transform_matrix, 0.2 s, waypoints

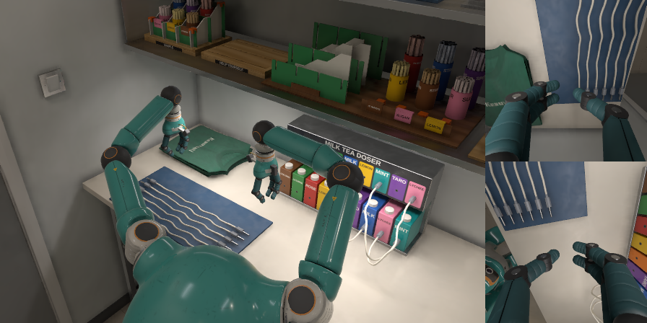R 468 39 186, -1 -7 -100, 94 -34 1, 20, tips 0 -19 145, 12 18 147, -12 18 147. L 567 459 188, 5 6 -100, -94 34 -2, 20, tips 0 19 145, 12 -18 146, -12 -18 147. Base. Camera -564 -394 1060, 75 38 -55, 45 -89 0
right matrix: 0.337 0.941 -0.010 0.468 0.939 -0.337 -0.065 0.039 -0.065 0.012 -0.998 0.186; gripper: 0.020; thumb: 0.000 -0.019 0.145; index: 0.012 0.018 0.147; middle: -0.012 0.018 0.147
left matrix: -0.333 -0.942 0.046 0.567 -0.940 0.335 0.057 0.459 -0.069 -0.024 -0.997 0.188; gripper: 0.020; thumb: 0.000 0.019 0.145; index: 0.012 -0.018 0.146; middle: -0.012 -0.018 0.147
base: 0.000 0.000 0.000

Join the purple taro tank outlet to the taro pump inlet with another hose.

right matrix: 0.337 0.941 -0.010 0.468 0.939 -0.337 -0.065 0.039 -0.065 0.013 -0.998 0.186
left matrix: -0.334 -0.942 0.046 0.567 -0.940 0.336 0.056 0.459 -0.068 -0.025 -0.997 0.188; index: 0.012 -0.018 0.147
base: -0.002 0.025 0.074
